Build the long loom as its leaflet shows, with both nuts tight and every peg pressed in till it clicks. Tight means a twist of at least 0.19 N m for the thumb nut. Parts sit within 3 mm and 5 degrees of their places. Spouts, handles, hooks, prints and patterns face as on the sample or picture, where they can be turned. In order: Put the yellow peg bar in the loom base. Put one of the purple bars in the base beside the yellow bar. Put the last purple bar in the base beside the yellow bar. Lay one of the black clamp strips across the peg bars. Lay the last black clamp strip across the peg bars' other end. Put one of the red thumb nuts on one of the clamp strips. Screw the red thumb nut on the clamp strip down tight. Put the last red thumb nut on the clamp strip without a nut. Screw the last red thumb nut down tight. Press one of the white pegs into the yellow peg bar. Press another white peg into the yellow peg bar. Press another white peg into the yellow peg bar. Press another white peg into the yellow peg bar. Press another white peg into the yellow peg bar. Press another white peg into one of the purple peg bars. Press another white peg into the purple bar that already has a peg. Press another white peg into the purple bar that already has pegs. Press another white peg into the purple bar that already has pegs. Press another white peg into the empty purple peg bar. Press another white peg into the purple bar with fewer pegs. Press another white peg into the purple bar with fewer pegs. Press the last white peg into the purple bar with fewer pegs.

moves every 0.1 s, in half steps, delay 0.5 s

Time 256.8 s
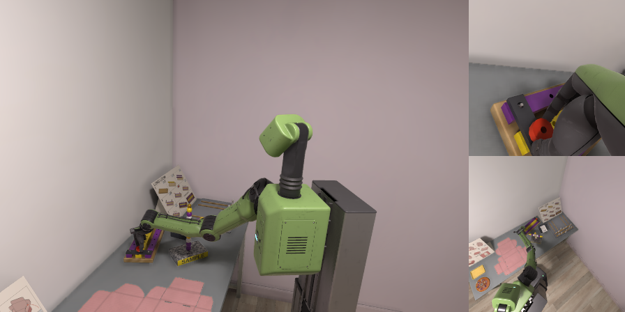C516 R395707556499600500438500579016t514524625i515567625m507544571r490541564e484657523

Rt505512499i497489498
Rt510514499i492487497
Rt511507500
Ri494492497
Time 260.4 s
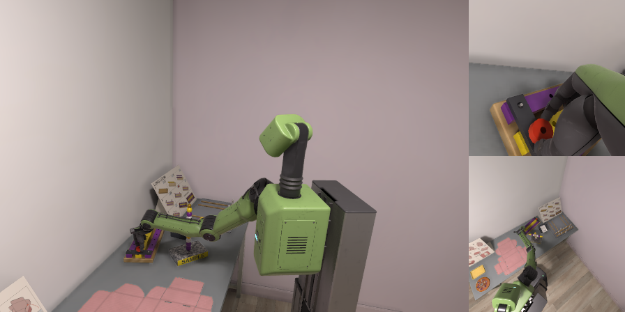C516 R395707556499600500438500579013t513526625i517565625m507544571r490541564e484657523

Rt483507500i515493500
Rt488509500i511492500
Rt497510499i503491499
Rt507512499i496489498
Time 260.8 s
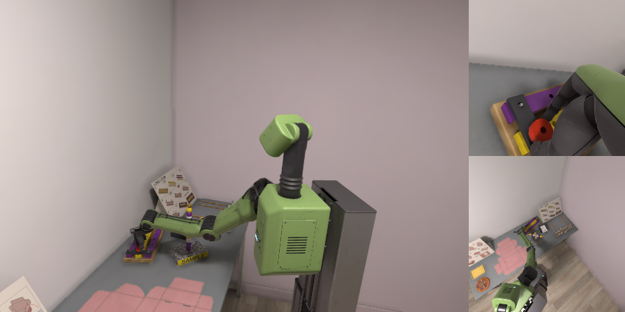C516 R395707556499600500438500579020t515522625i515569625m507544571r490541564e484657523

Rt510513499i492487497
Rt510506500i494491497
Rt510505500
Rt511505499i495493496
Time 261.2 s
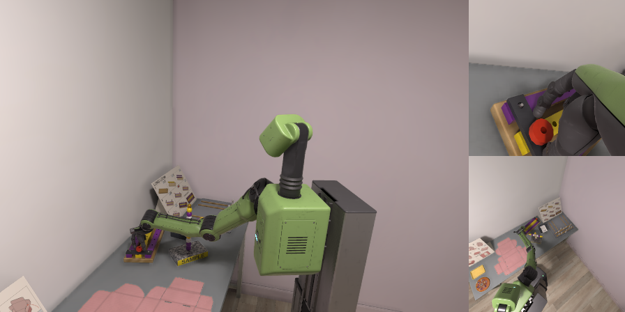C516 R395707556499600500438500579013t497526625i532564625m507544571r490541564e484657523

Rt511506498i493493496
Rt512507498i492493497
Rt512508498i492492497
Rt512509497i494491496
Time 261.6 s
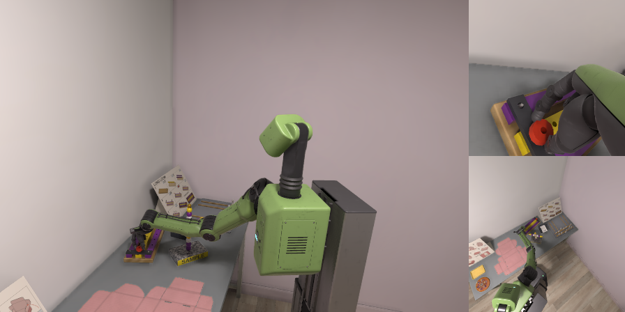C516 R395706556499600500438500579002t500534624i529558625m507544571r490541564e484657523

Rt511511497i495490497
Rt509512497
Rt503498500i497502500
Rt501495500i498505500
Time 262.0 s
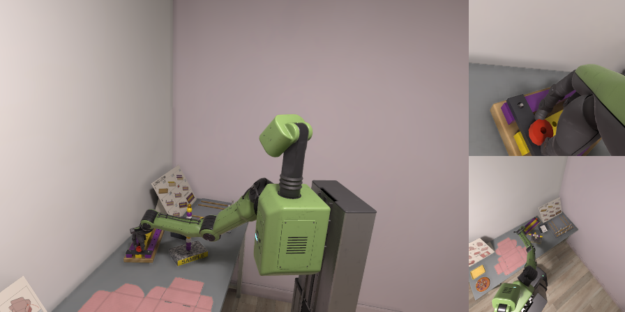C516 R395707556499600500438500579008t505530624i525562625m507544571r490541564e484657523

Rt500494500i499506500
Rt496496500i504504500
Rt490500500i511500500
Rt484506500i515494500
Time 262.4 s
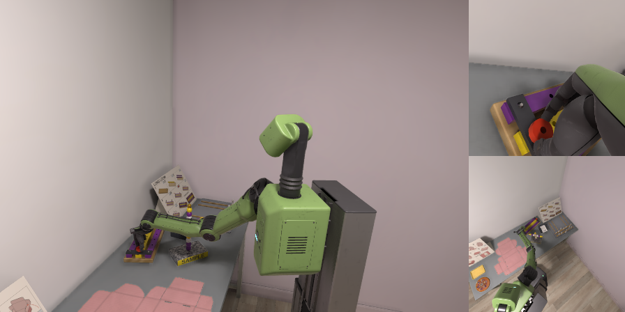C516 R395707556499600500438500579013t513527625i516564625m507544571r490541564e484657523

Rt485509500i514492500
Rt493510499i507491499
Rt503511499i499490498
Rt510513499i493487497
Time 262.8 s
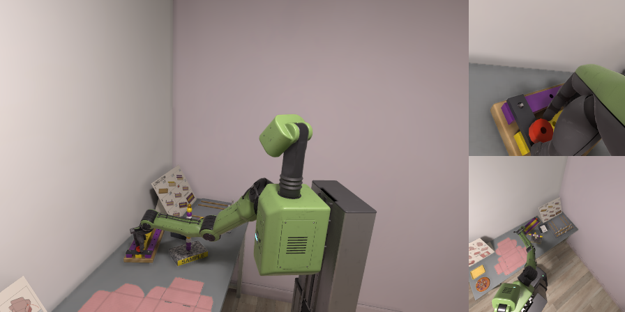C516 R395707556499600500438500579021t513521625i516570625m507544571r490541564e484657523

Rt512508500i493490497
hold
Rt510505500i494492497
Rt511506499i494493497
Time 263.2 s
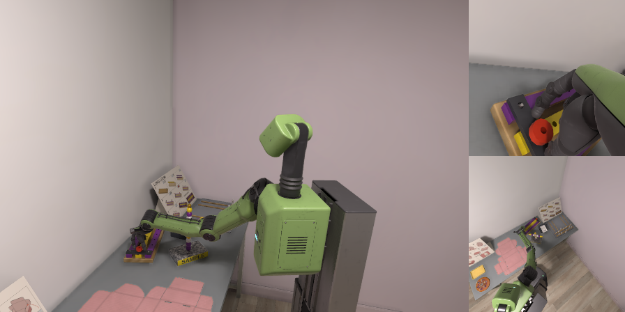C516 R395707556499600500438500579010t496528625i533562625m507544571r490541564e484657523

Rt512506498i493493496
Rt512507497i492492496
Rt513509497i493492496
Rt512510497i494491497
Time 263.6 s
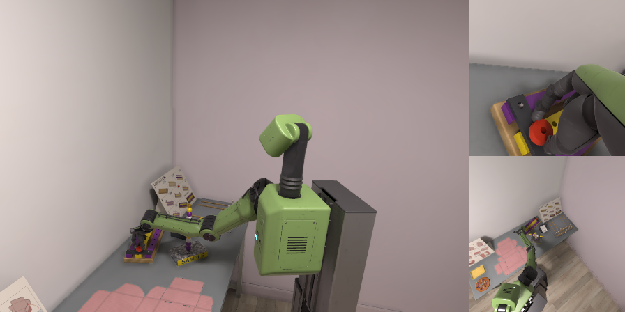C516 R395706556499600500438500579003t501533624i529558625m507544571r490541564e484657523

Rt511512497i496490497
Rt505499500i496502500
Rt502497500i497503500
Rt501495500i499505500
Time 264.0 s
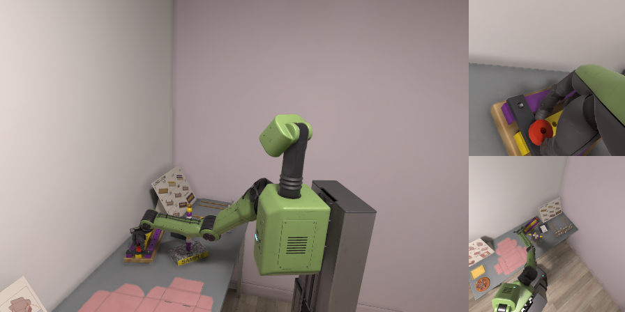C516 R395707556499600500438500579009t505529624i524562625m507544571r490541564e484657523

R500500500t499496500i502504500
Rt492499500i508501500
Rt486504500i514496500
Rt484508500i515492500
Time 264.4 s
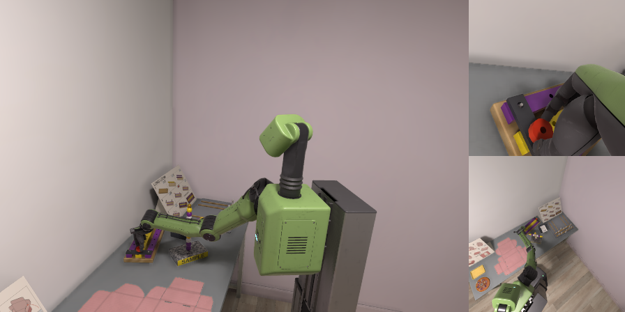C516 R395707556499600500438500579014t514525625i516565625m507544571r490541564e484657523

Rt490509500i510492500
Rt499510500i501491499
Rt507512499i494489497
Rt510513498i492487496
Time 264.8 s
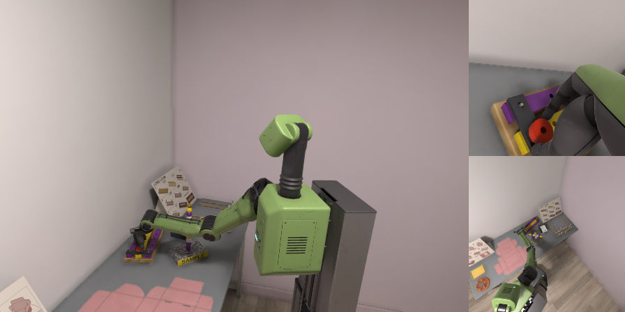C516 R395707556499600500438500579021t512521625i518570625m507544571r490541564e484657523

Rt510507499i494491497
Rt510506499i494492497
Rt511506499i494492497
Rt511507498i493492496
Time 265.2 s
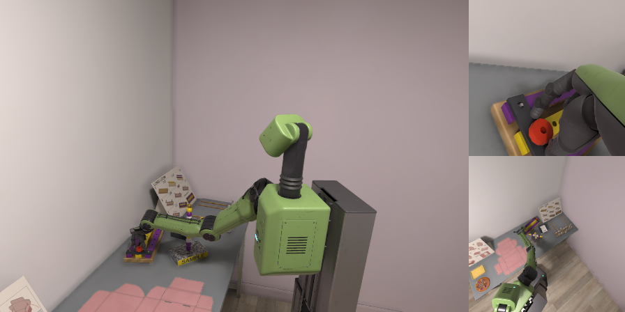C516 R395707556499600500438500579008t497530625i533561625m507544571r490541564e484657523

Rt512508498i493492496
Rt513509497i493491496
Rt513510497i494490496
Rt512512497i495489497
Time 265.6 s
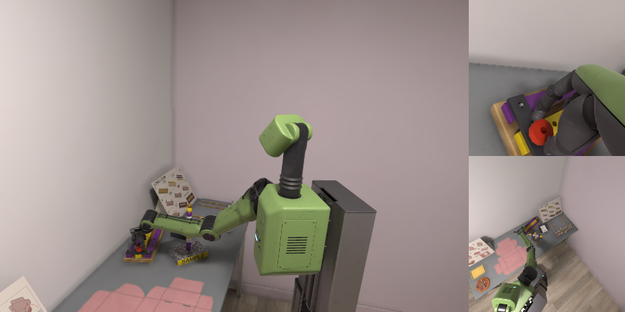C516 R395707556499600500438500579005t501532624i529559625m507544571r490541564e484657523

hold
Rt503498500i497502500
Rt501495500i498505500
Ri500505500
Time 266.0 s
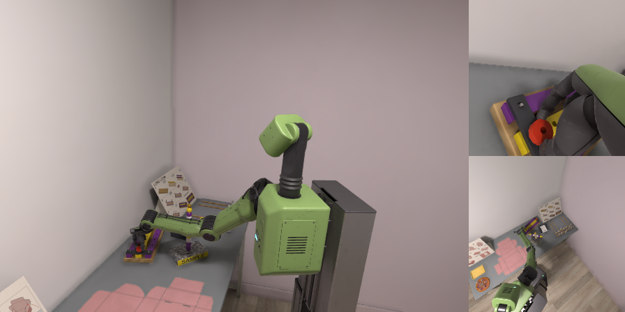C516 R395707556499600500438500579011t506527624i522563625m507544571r490541564e484657523

Rt495497500i505503500
Rt488502500i512499500
Rt483506500i515494500
Rt486508500i513492500
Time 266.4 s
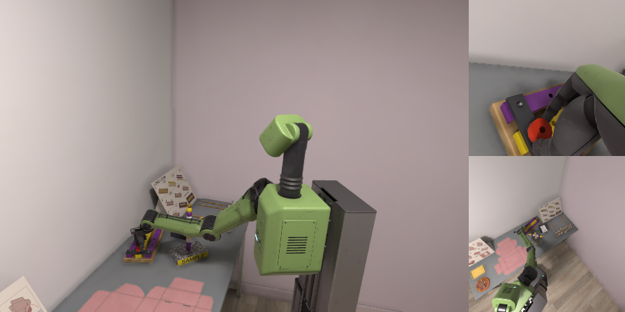C516 R395707556499600500438499579014t514526625i516565625m507544571r490541564e484657523

Rt495510500i505491499
Rt505512500i497489498
Rt510514499i492487497
Rt511508499i493490497
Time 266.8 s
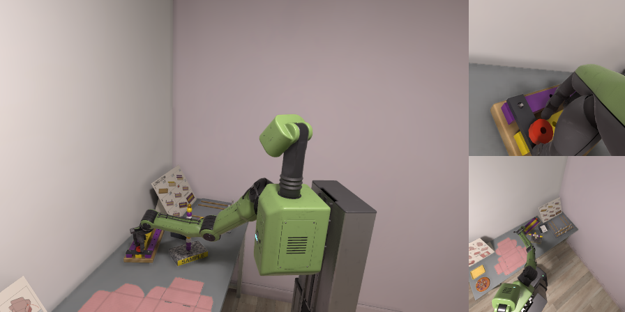C516 R395707556499600500438500579020t509521625i521569625m507544571r490541564e484657523

Rt511506499i494491497
Rt511506499i494492496
Rt511507498i494492496
Rt511508498i493492496
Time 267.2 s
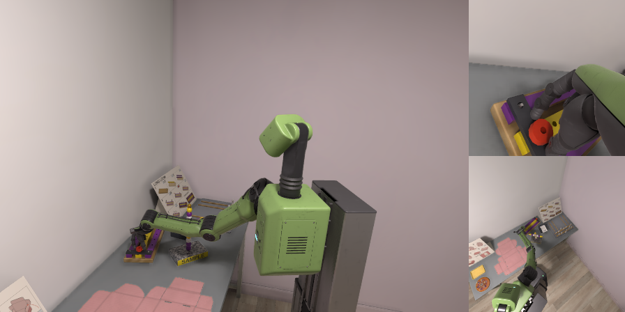C516 R395707556499600500438500579005t498532625i532559625m507544571r490541564e484657523

Rt511508497i493491496
Rt511509497i493491496
Rt511511496i494490496
Rt509512497
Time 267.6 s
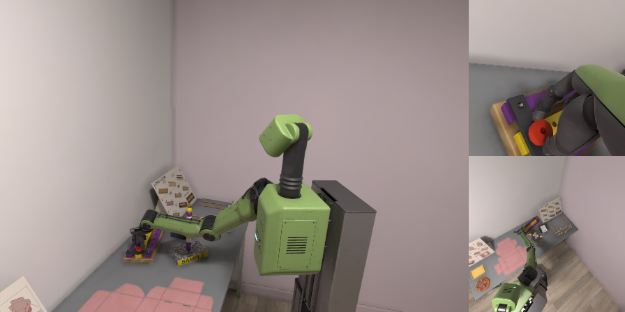C516 R395707556499600500438500579006t502531625i528560625m507544571r490541564e484657523

Rt503499500i497502500
Rt501496500i499504500
Rt500494500i499506500
Rt497496500i503504500
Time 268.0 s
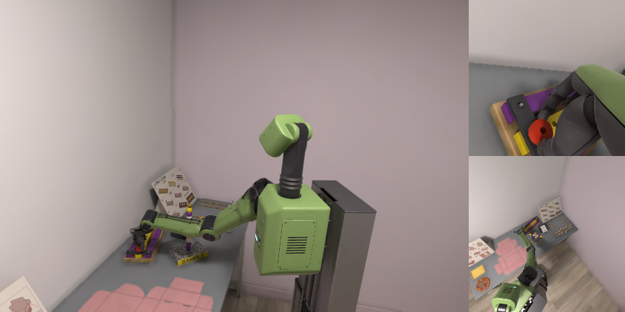C516 R395707556499600500438500579012t509527624i521563625m507544571r490541564e484657523

Rt490499500i509501500
Rt485505500i515495500
Rt484509500i514492500
Rt491509500i508491500
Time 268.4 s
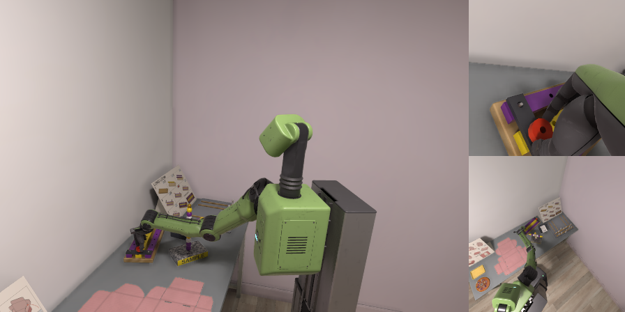C516 R395707556499600500438500579016t514525625i516566625m507544571r490541564e484657523

Rt501511500i500490499
Rt509513499i494488497
Rt511512499i493488497
Rt510506499i494492497
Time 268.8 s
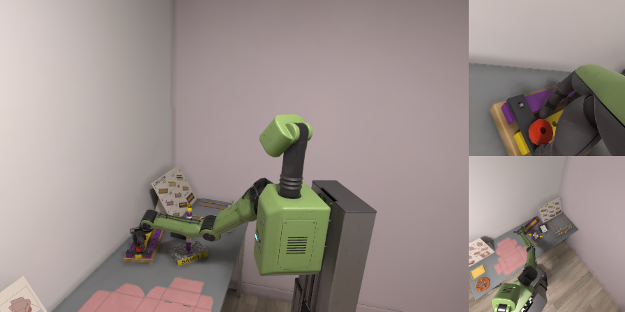C516 R395707556499600500438500579019t505522625i524569625m507544571r490541564e484657523

Rt510505499
Rt511505499i494493497
Rt511506498i493493496
Rt512507498i492493496
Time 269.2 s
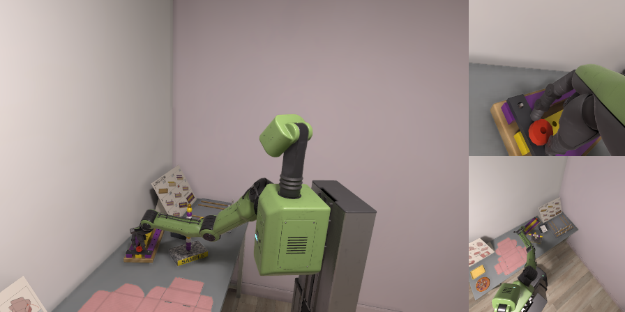C516 R395707556499600500438500579002t499534625i531558625m507544571r490541564e484657523

Rt512508497i492492496
Rt512510497i494491497
Rt510511497i495490497
Rt508512497
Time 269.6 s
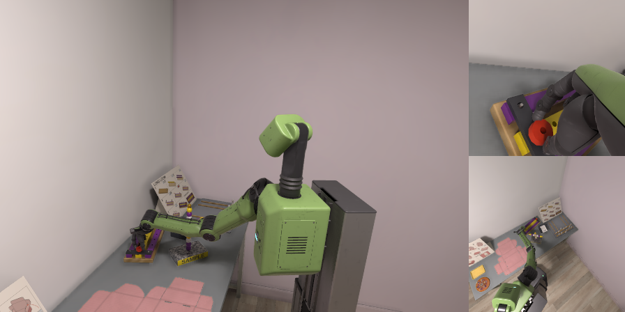C516 R395707556499600500438500579005t502532624i528559625m507544571r490541564e484657523

Rt502497500i497503500
Rt500495500i499506500
Rt498495500i501506500
Rt493498500i507503500
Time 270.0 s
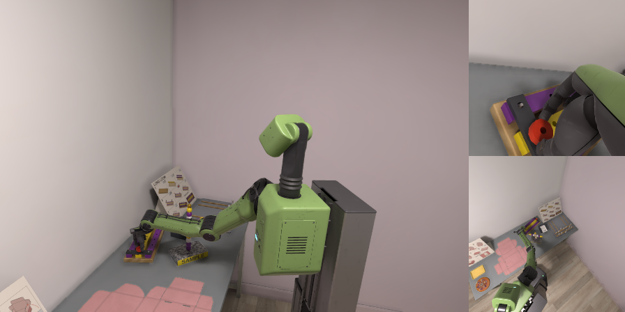C516 R395707556499600500438500579012t510527624i519563625m507544571r490541564e484657523

Rt487502500i513498500
Rt484507500i516493500
Rt488509500i511491500
Rt497510499i503490499
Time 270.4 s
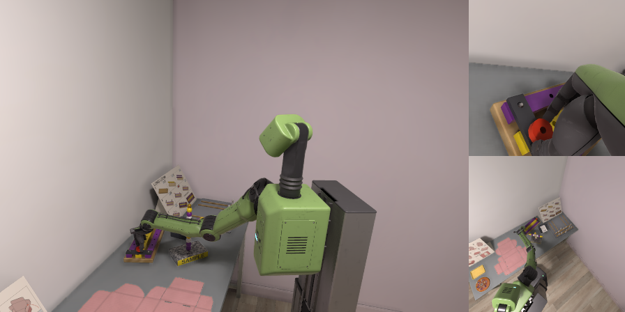C516 R395707556499600500438500579015t514525625i515565625m507544571r490541564e484657523

Rt506512499i495489498
Rt510513499i492488497
Rt511507500i494491497
Rt510506500i495492497
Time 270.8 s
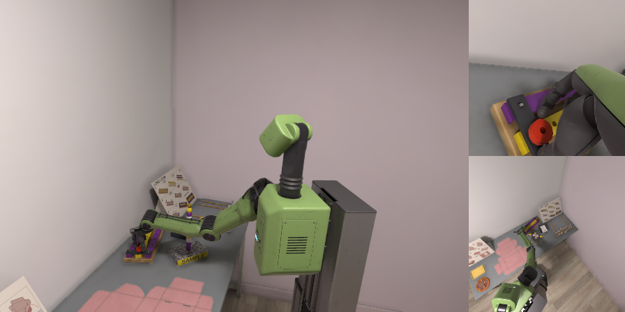C516 R395707556499600500438500579017t502523625i528567625m507544571r490541564e484657523

Rt511506499i495492497
Rt512506498i494492496
Rt513507498i493492496
Rt513508497i493492496
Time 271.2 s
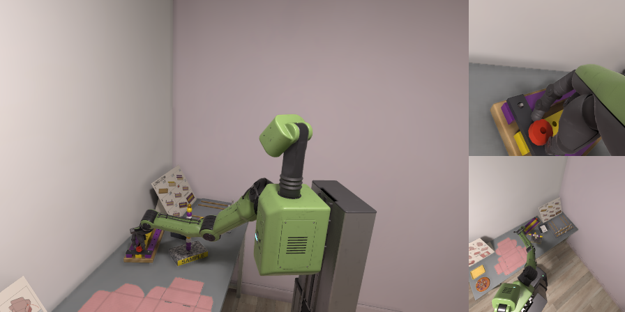C516 R395707556499600500438500579003t499533624i530559625m507544571r490541564e484657523

Rt513509497i493491496
Rt512511497i494490497
Rt510512497
Rt504499500i496502500
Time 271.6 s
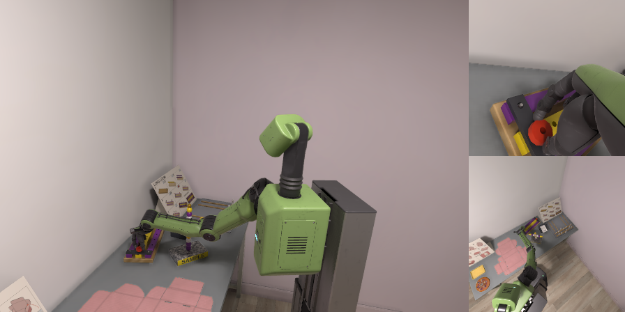C516 R395707556499600500438500579006t502531624i527560625m507544571r490541564e484657523

Rt502496500i498505500
Rt501495500i500505500
R498500499t496497500i504503500
Rt489500500i510499500
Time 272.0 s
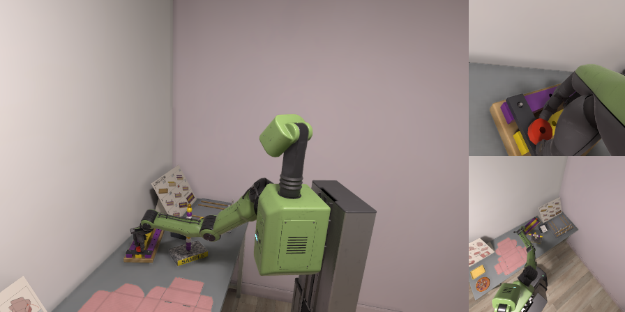C516 R395707556499600500438500579013t511526624i519564625m507544571r490541564e484657523

Rt484505500i515495500
Rt485508500i514492500
Rt493510500i507491499
Rt503512499i498490498
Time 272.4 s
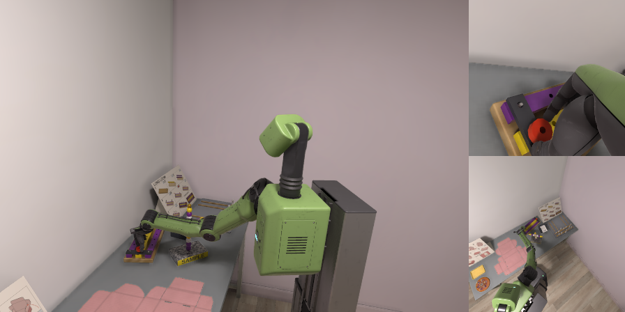C516 R395707556499600500438500579019t514523624i515568625m507544571r490541564e484657523

Rt510513499i493488497
Rt512508500
Rt511506500i494491497
Rt511506500i494492497
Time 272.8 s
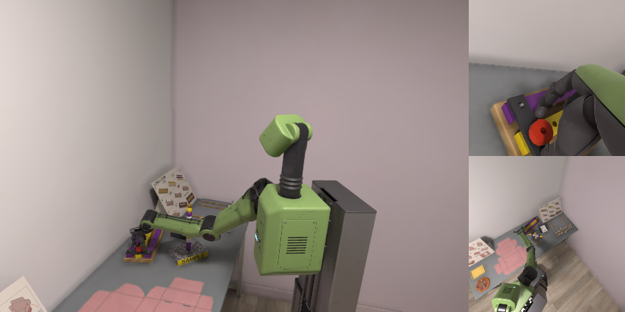C516 R395707556499600500438500579015t499525625i530565625m507544571r490541564e484657523

Rt511507498i493492496
Rt511508498i493492496
Rt512508497i493491496
Rt512509497i493491496
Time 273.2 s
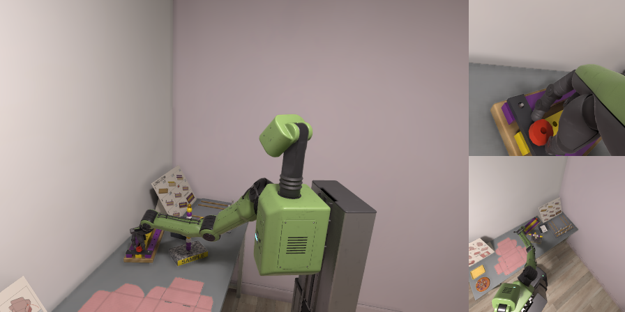C516 R395707556499600500438500579003t499533624i530559625m507544571r490541564e484657523

Rt511511497i494490497
Rt510512497i496489497
Rt503499500i496502500
Rt502497500i498504500
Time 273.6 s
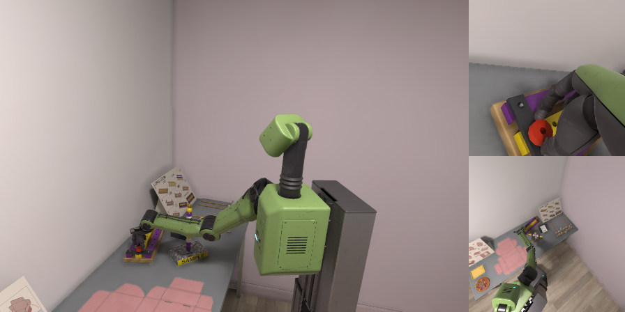C516 R395707556499600500438500579009t504529625i526562625m507544571r490541564e484657523

Rt501494500i499506500
Rt498496500i502504500
Rt492499500i508501500
Rt486504500i514496500
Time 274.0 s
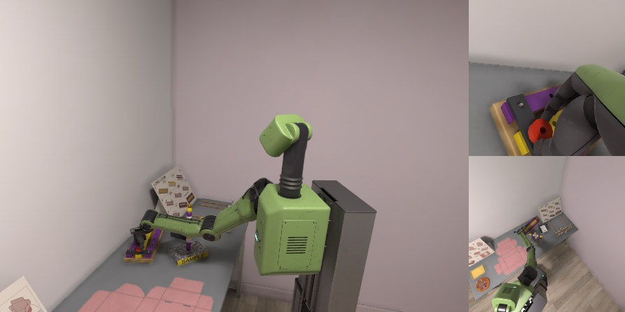C516 R395707556499600500438500579013t513526625i517564625m507544571r490541564e484657523

Rt484508500i515492500
Rt490509499i510492499
Rt499510499i502491499
Rt507512499i494488497
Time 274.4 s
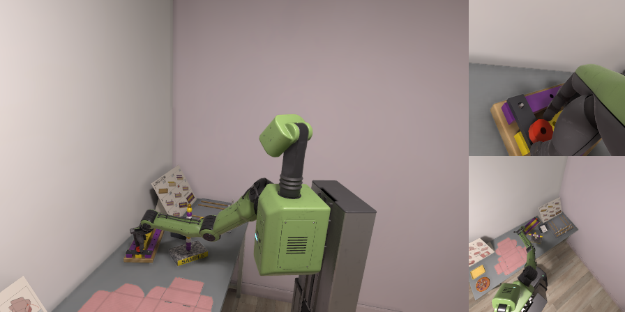C516 R395707556499600500438500579020t514522625i516570625m507544571r490541564e484657523

Rt510512499i492487497
Rt510506500i494492498
Rt510506500
Rt511506499i494493496
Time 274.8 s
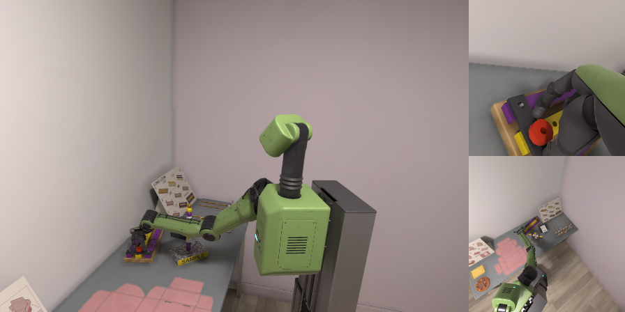C516 R395707556499600500438500579011t497527625i532563625m507544571r490541564e484657523

Rt511506498i493493496
Rt512507498i493493496
Rt512508497i493492496
Rt512510497i494491497
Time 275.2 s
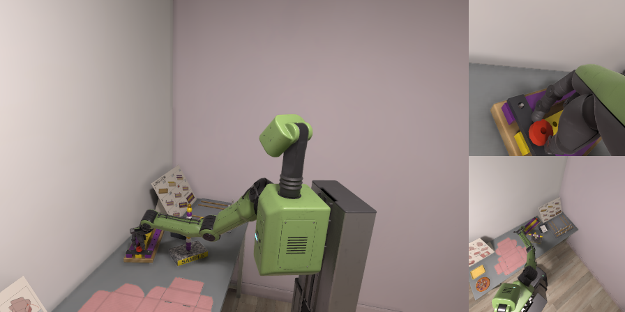C516 R394707556499600500438500579003t500533624i529558625m507544571r490541564e484657523

Rt511511497i495490497
Ri497490497
Rt502498500i497503500
Rt501495500i499506500
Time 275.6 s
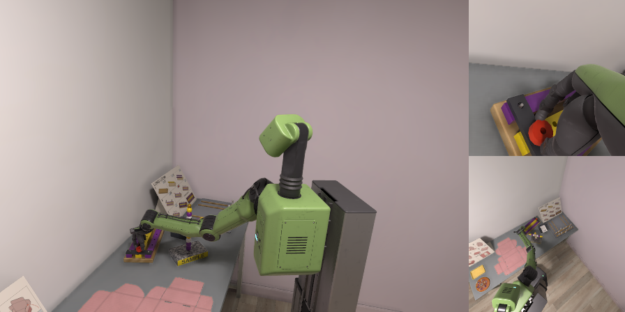C516 R395707556499600500438500579009t505529624i524561625m507544571r490541564e484657523

Rt499495500
Rt495497500i505503500
Rt488501500i512498500
Rt484506500i516494500
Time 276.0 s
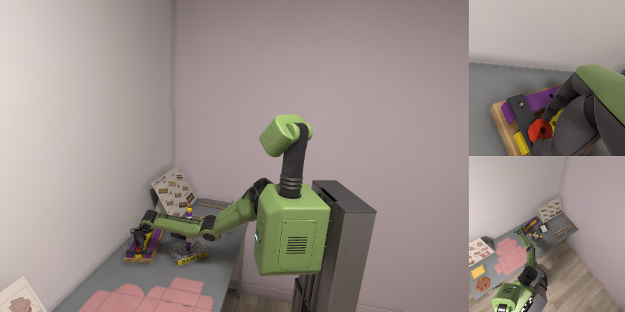C516 R395707556499600500438500579013t513526625i517564625m507544571r490541564e484657523

Rt486508500i513492500
Rt495510499i505491499
Rt505512499i497489498
Rt510513499i492487497
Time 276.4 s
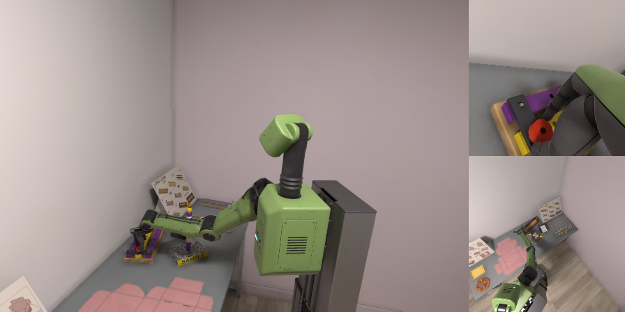C516 R395707556499600500438500579020t513521625i516570625m507544571r490541564e484657523

Rt511507500i493491498
hold
Rt510506500i494493497
Rt511506498i494493496
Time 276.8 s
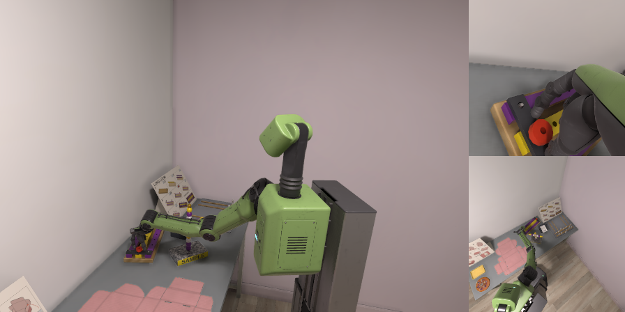C516 R395707556499600500438500579010t496528625i533562625m507544571r490541564e484657523

Rt512507498i493493496
Rt513508497i493492496
Rt512509497i493491496
Rt512511497i495490497
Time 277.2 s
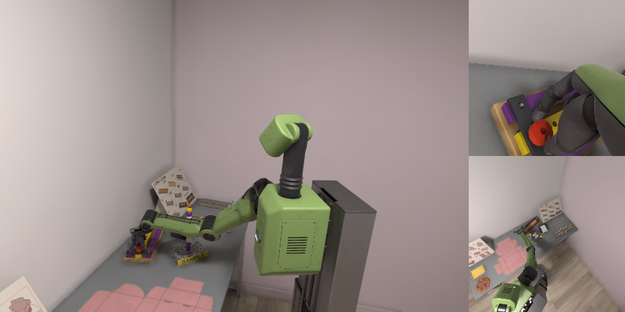C516 R395707556499600500438500579004t501532625i529558625m507544571r490541564e484657523

Rt510512497i496490497
Rt504499500i496502500
Rt502497500i498504500
Rt501495500i500506500
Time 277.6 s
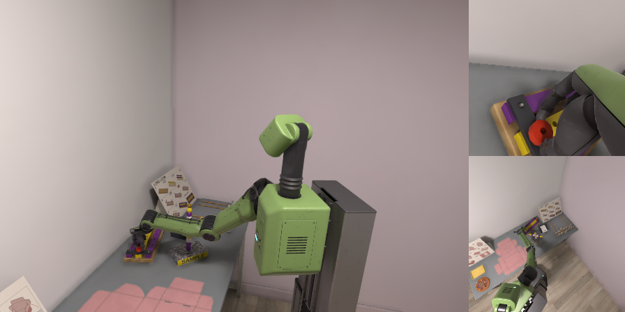C516 R395707556499600500438500579010t506528624i523562625m507544571r490541564e484657523

Rt497497500i503504500
Rt491500500i509501500
Rt485505500i515495500
Rt485508500i515492500
